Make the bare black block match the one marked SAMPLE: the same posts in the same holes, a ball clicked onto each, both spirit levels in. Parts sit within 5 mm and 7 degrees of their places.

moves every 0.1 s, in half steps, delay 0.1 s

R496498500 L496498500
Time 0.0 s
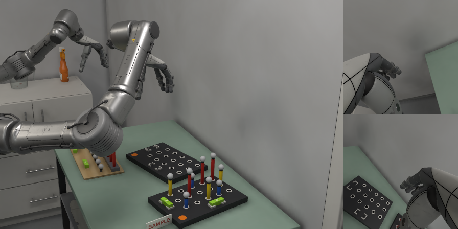C521 R483615603500600500573500568104t509490633i525612635m507613635r489613631e451615518 L417626720500600500427500431104t509510633i525388635m507387635r489387631e333627733

R497496501
R497494501
R496490500e502494504 L497500501e500500500
R496486500e502488501 Le499498502
R496482500e502484504
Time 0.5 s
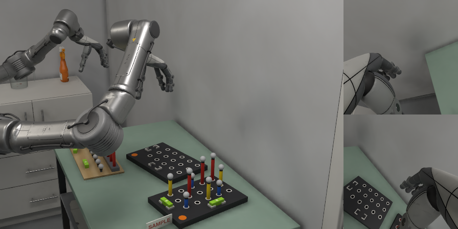C521 R483615603500600500573500568104t509490633i525612635m507613635r489613631e451614518 L417626720500600500427500431104t509510633i525388635m507387635r489387631e333627733

R497478501e504484505 Le499496502
R498474499e504480505 Le496496502
R497472501e502476504 Le496492502
R496470500e502472504 Le496492502
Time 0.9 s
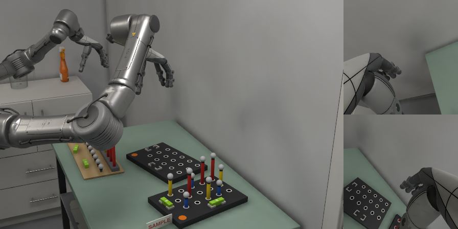C521 R483611603500600500573500568104t509490633i525612635m507613635r489613631e451610518 L417626720500600500427500431104t509510633i525388635m507387635r489387631e332626734

R496464500e502470504 Le496492502
R496462500e502466504 Le493490503
R496460500e504464505 Le493490503
R497458501e504462505 Le493488503
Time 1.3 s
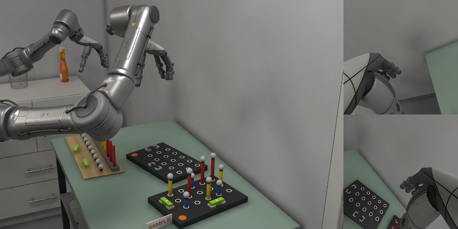C521 R483603603500600500573500568104t509490633i525612635m507613635r489613631e451603518 L417626720500600500427500431104t509510633i525388635m507387635r489387631e331624734

R497456501e502460504 Le492488502
R496454500e503460507 Le492488502
R496452500e505462508 Le493488500
R496452500e505460508 Le493488500
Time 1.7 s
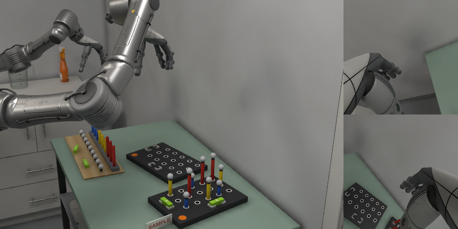C521 R483594603500600500573500568104t509490633i525612635m507613635r489613631e451594518 L417626720500600500427500432104t509510633i525388635m507387635r489387631e329621735

R497452501e503458507 Le493486500
R496452500e505462508 Le493488500
R496454500e505462508 Le493486500
R496456500e503462507 Le494486499
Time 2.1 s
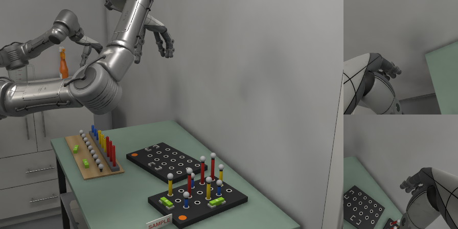C521 R483584603500600500573500568104t509490633i525612635m507613635r489613631e451585518 L417626720500600500427500431104t509510633i525388635m507387635r489387631e327618735

R496462500e504466505 Le494488499
R496460500e504464505 Le492486498
R497458501e502460504 Le492484498
R497456501e502460504 Le492484498
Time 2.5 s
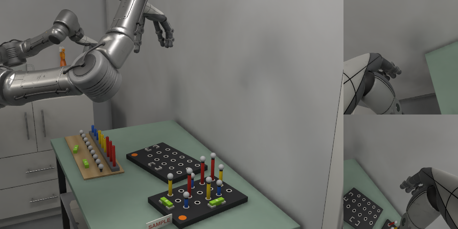C521 R483576603500600500573500568104t509490633i525612635m507613635r489613631e451577518 L417626720500600500427500431104t509510633i525388635m507387635r489387631e325615735

R496458500e502462504 Le492484498
R496460500e502462504 Le492484498
R496464500e503466502 Le493486496
R496466500e502466501 Le493484496
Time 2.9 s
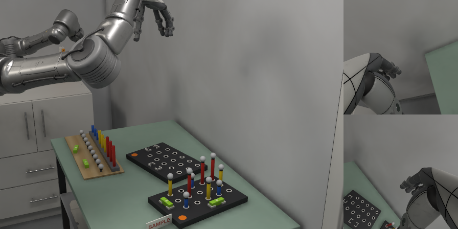C521 R483567603500600500573500568104t509490633i525612635m507613635r489613631e451568518 L417626720499600500427499432104t509510633i525388635m507387635r489387631e323611735

R496470500e502470501 Le495486497
R497472498e502476504 Le495488497
R497476501e504482505 Le498492496
R497480501e505484508 L497496501
